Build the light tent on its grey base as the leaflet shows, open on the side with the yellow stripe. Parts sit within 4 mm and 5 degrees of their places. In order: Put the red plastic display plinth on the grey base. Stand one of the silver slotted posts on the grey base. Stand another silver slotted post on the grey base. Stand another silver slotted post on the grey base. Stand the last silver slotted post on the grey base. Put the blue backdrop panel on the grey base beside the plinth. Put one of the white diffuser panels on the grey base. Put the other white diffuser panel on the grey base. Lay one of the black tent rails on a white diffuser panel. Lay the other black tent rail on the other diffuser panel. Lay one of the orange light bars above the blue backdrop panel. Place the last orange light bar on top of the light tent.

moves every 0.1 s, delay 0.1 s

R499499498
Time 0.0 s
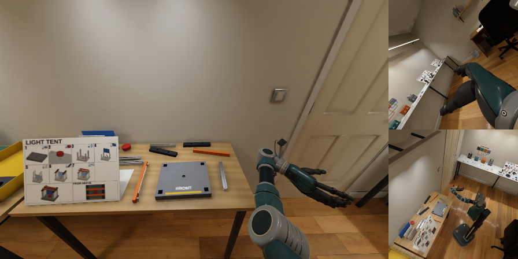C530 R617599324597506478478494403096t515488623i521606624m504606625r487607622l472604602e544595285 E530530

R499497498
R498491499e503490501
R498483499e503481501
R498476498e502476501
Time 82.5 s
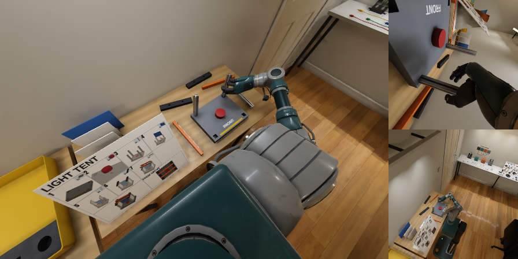C564 R543634382444548568422498437041t515519625i523574625m506575625r490540566l479539560e582608286 E465563

R516484472499500499500t500499500
R502488467497500497500
R481497464494500495500
R466503464493500494500
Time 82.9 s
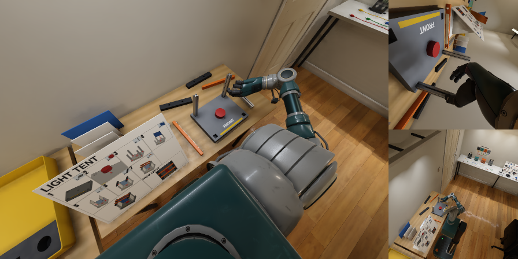C564 R547629372445550567422498437040t515519625i523574625m507575625r490540566l479539560e587607277 E465563

R461506465492500493500e504500481
R460507466491500493500e505497486
R460507466491499493500
R459507466491499493500
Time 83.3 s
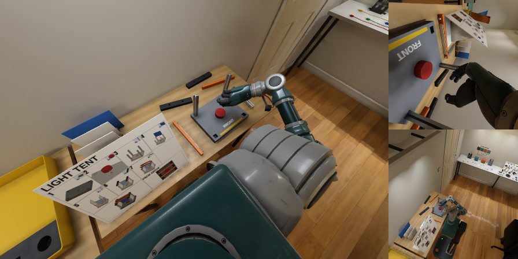C564 R532631357451563561422499438040t515520625i523574625m507575625r490540566l479539560e589607267 E465563

R459507466492500493500
R460507466492500492500
R460507466491499492500
R460507467491499493500
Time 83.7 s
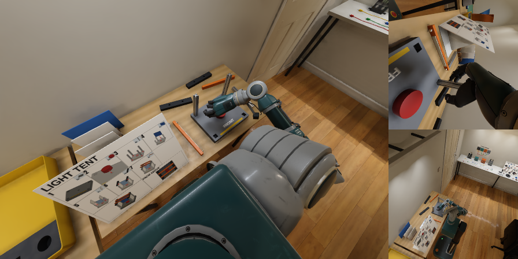C564 R517635345457573553422500438040t515520625i523574625m507575625r490540566l479539560e590606266 E465563

R460507467491500493500
R460508466491500493500
R460508466492500493500
R464512470493500494500e484512515
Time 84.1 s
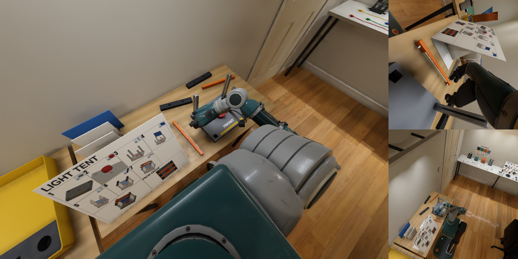C564 R498639329467585541422500438040t515520625i523574625m507575625r490540566l479539560e589607272 E465563

R471518476494500495500e482515508
R482522485496499497500
R493522493498499499500
R499515498
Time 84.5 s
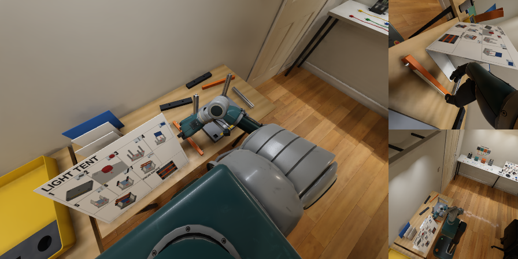C564 R487646319474590534422501437040t515520625i523574625m507575625r490540566l479539560e583612277 E465563

hold
R500501499
hold
hold
hold
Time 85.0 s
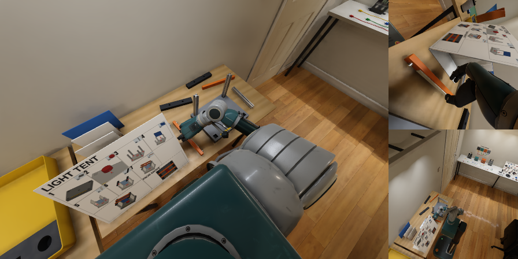C564 R486650319473590533422500437040t515520625i523574625m507575625r490540566l479539560e582613276 E465563

R499507499500501500500
R499514500
R499518500
R500519499
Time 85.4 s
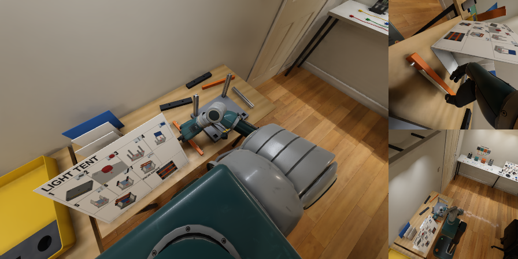C564 R486654319473590533422500438040t515520625i523574625m507575625r490540566l479539560e582613275 E465563

R500518499
R500515499
R499509499
hold
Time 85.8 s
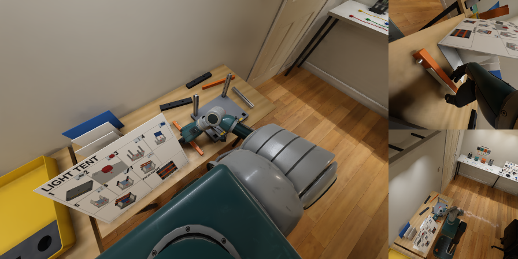C564 R486660319473590533422500437040t515520625i523574625m507575625r490540566l479539560e581615273 E465563

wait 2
Rt500505500i500495500m500496500
hold
Rt500505500i500495500m500496500
Rt500505500i500495500m500496500
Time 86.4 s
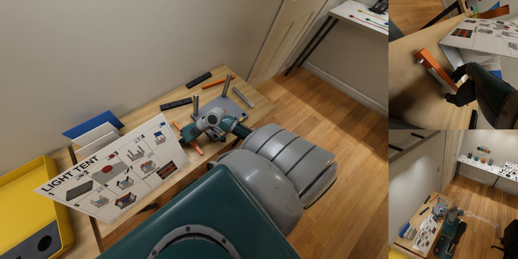C564 R486661319473590533422500438033t515523625i523570625m507572625r490540566l479539560e581615273 E465563

Rt500505500i500495500m500496500
Rt500505500i500495500m500496500
Rt500505500i500495500m500496500
Rt500504500i500495500m500496500
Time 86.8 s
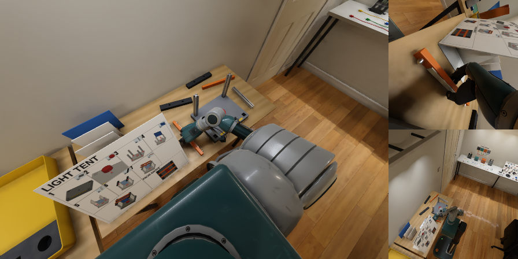C564 R486661319473590533422500438022t515529625i523565625m507567625r490540566l479539560e581615273 E465563

Rt500505500i500495500m500496500
Rt500500499i500499500m500496501
Rm500496500
Rt500500499m500495500
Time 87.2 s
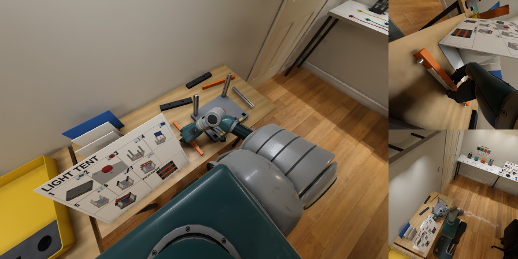C564 R486661319473590533422500438016t515531625i524562626m507562625r490540566l479539560e581615273 E465563

Rt500508499i500495499m500498499
Rt501516497i499492498m499497498r500500497l500500498
Rt502521494i499490497m499494497
Rt502519494m499493497r500500497l501500497
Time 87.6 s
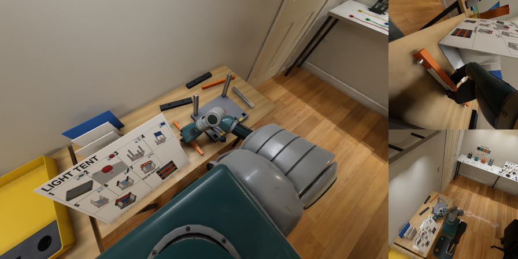C564 R486661319473590533422500438014t515531625i524560626m506561625r490540565l479539559e581615273 E465563

Ri498489497m500492497r500500497
Ri498489496m500492496r500500497l501501498
Rr500500497l500500498
hold
Rr500500497l500500498
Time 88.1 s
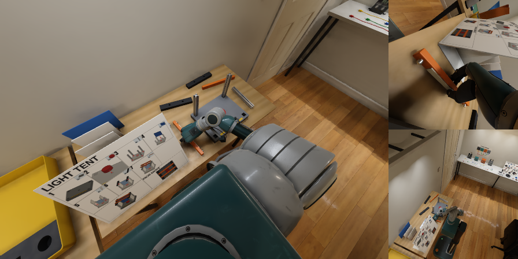C564 R486661319473590533422500438013t515532625i524560626m506560625r490540561l479540555e581615273 E465563

hold
R500498499r500501498l500501498e499501498
R500489499
R499478500500499500500
R495467504500496500500r499501499l500501499
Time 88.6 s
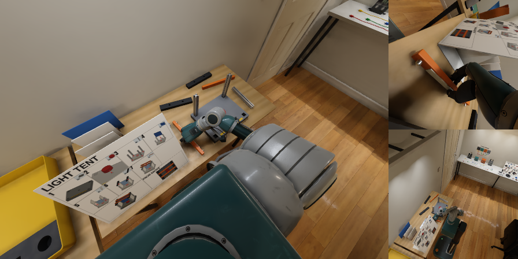C564 R486661319474591533422500438013t515532625i525560626m507561625r491541558l479540553e581615272 E465563

R491460508500492500500
R485464513499487499500e486497542
R480472517499483498500m499493497r500501499l500501499
R478477519499481498500
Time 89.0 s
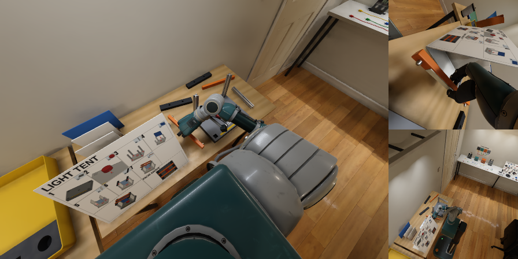C564 R483645322470591530429500429013t515532625i525560626m507561625r490542557l478541552e579613285 E465563

R478478519500480498500
R477480517500480499500
R475483515500481499500
R473487514500481499500
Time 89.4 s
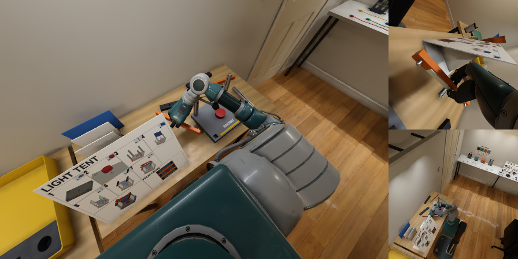C564 R474636330466592520452501412013t515532625i525560626m506561625r490542556l478542551e566611304 E465563

R471491513500480499500
R469495511501480500500
R467498509501481500500e456491523
R466502508501481500500e458486523
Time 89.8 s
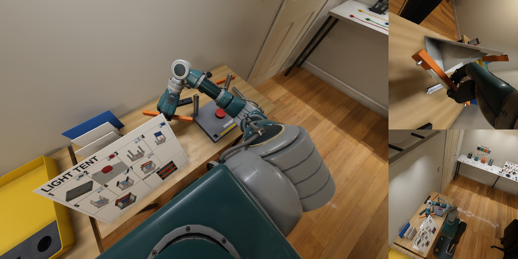C564 R463633335463592511476502403013t515532625i525560626m506561625r490542556l478542551e547610317 E465563

R467506508501481500500e460482522
R469511507501481501500e461482519
R471515507500481501500e459485513
R473522507499481501500e458485510
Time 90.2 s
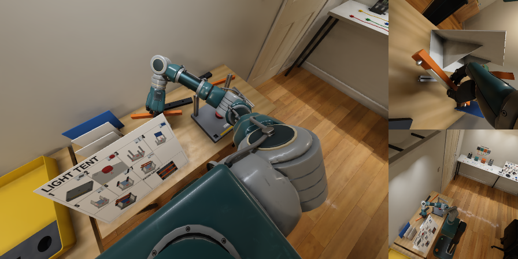C564 R450635339461592501504503400013t515532625i525560626m506561625r490542556l478542551e530603326 E465563

R476528506499481502500e458486506
R481534505499483502500e459490500
R485537503499487502500
R492533501500493501500
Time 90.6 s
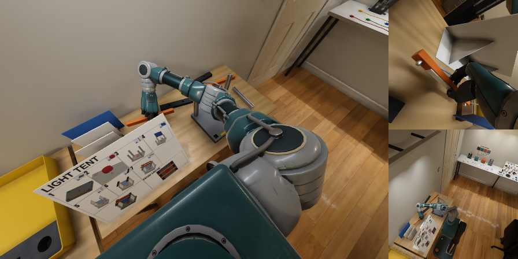C564 R438647342461591487534501406013t515532625i525560626m506561625r490542556l478542551e513598328 E465563

R498525499t503519493i497489496r500501500
R501513499
hold
hold
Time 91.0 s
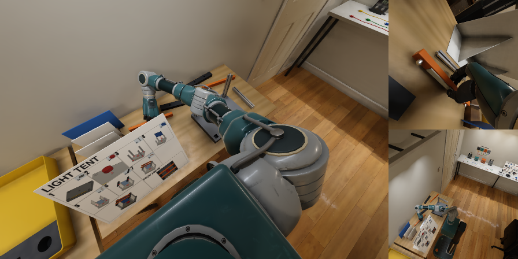C564 R436658342461591484540501409013t515533624i524560626m506561625r490543556l478542551e506598326 E465563

hold
R500506498
R501511497
R501509497
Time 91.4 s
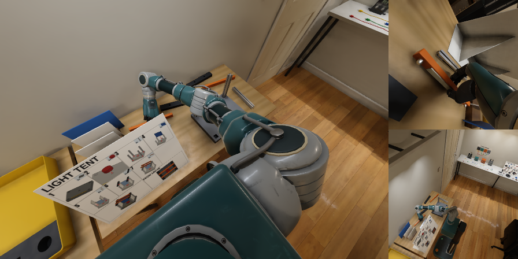C564 R436659342461591484540501408013t515533624i523560626m506561625r490543556l478542551e506599326 E465563

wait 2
Rt502514496i499491497m500495498
R500500498t501505499i500497499m500498499
Rt500499500i500501500m500501500
Rt500499500
Rt500499500i500502500m500502500
Rt500498500i500503500m500503500
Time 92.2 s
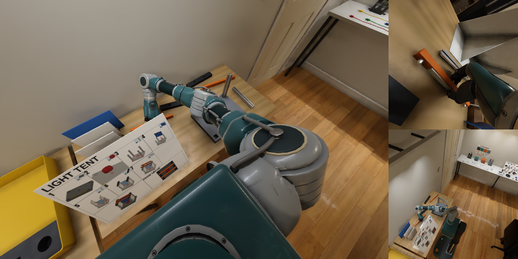C564 R436661342461591484540501408016t515530625i523561625m506562625r490543556l478542551e505599325 E465563

Rt500495499i500508500m500506500r500499501l500499501
Rt500489499i500514500m500511500r500500503l500500503
Ri500516500r500498506l500499504
Rt500494500i500514499r500499503l501498506
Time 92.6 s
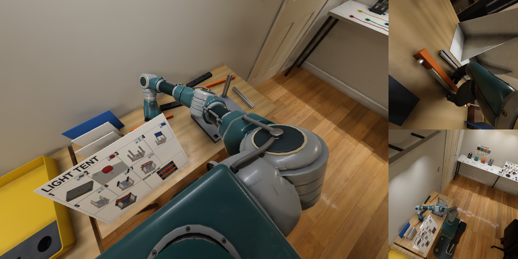C564 R436661342461591484540501408033t515523624i523570625m506570625r490543558l478542553e505599325 E465563

R500499499i500509499r500497504
Ri501504500r500498504l500499502
Ri501496501l500500502
Ri500494501
